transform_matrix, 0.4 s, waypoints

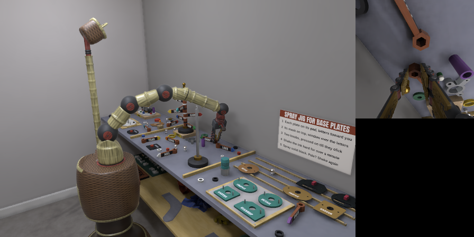R 796 61 37, -1 40 -91, -100 -1 0, 30. Base. Camera 23 -1661 761, 26 92 -28, 96 -29 -5
matrix: 0.007 -1.000 -0.006 0.796 -0.915 -0.008 0.404 0.061 -0.404 0.002 -0.915 0.037; gripper: 0.030
base: 0.000 0.000 0.000

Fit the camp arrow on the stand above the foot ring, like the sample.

matrix: -0.367 -0.917 0.156 0.775 -0.836 0.399 0.377 0.019 -0.408 0.008 -0.913 0.164; gripper: 0.022
